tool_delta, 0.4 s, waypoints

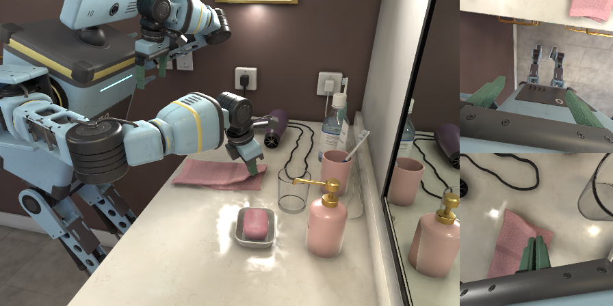R 58 465 792, 26 93 28, 41 16 -90, 3. L -240 276 1022, -16 98 11, -36 5 -93, 110. Camera 522, 0 46 89, 100 1 0

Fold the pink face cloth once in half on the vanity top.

R500503505500500500502 L500500500
